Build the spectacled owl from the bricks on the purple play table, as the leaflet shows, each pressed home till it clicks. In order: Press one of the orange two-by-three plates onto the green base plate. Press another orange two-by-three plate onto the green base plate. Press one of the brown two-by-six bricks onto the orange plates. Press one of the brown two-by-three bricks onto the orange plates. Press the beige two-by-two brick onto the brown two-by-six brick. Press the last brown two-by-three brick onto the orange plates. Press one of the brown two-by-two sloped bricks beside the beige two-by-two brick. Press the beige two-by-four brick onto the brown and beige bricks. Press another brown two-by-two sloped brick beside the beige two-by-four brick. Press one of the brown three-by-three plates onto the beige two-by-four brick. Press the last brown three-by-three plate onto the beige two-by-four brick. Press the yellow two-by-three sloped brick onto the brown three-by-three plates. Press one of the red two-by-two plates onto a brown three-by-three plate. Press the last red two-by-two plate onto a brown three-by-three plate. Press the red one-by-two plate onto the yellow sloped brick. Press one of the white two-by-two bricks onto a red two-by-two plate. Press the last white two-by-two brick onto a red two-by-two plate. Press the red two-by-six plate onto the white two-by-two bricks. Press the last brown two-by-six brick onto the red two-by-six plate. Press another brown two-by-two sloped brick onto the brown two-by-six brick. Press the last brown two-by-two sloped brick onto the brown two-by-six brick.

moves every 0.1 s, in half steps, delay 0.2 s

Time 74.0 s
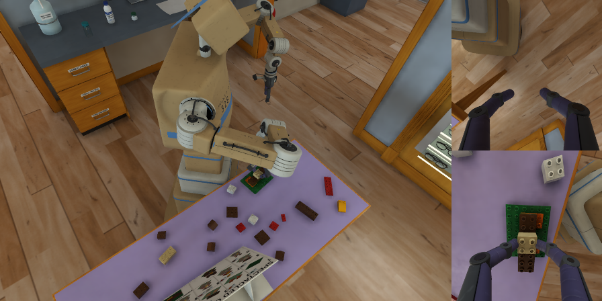C553 R541770418500600500431500572025t500480645i500521646e545674372 L559762537500600500501500600043t500531646i500471647e545671583

R499508498
R499508498
R497510499
R496512498
R497512499
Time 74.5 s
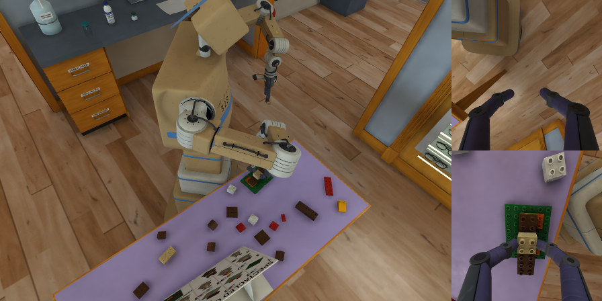C553 R541771418500600500430500572024t500480645i500521645e545675372 L559762537500600500501500600043t500531646i500471647e545671583

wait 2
R499506498t500522491i500468485
R499500498t500508498i500488497
R497498499t500499500i500501500
R497498499t500497500i500502500
Rt500495500i500504500
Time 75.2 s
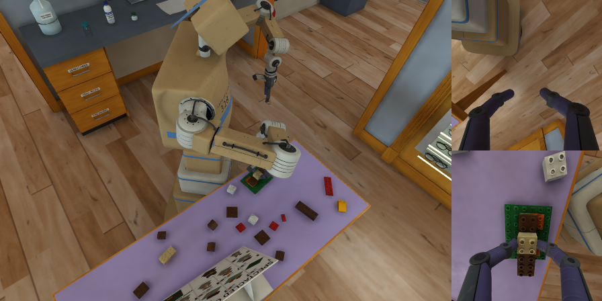C553 R541771418500600500431500572025t500479645i500521645e545676372 L559763537500600500501500600043t500531646i500471647e545671582

Rt500492500i500506500
R496494498t500493501i500507501
R496488498t500496501i500505501
R497474492i500502501
R496460483500498500500
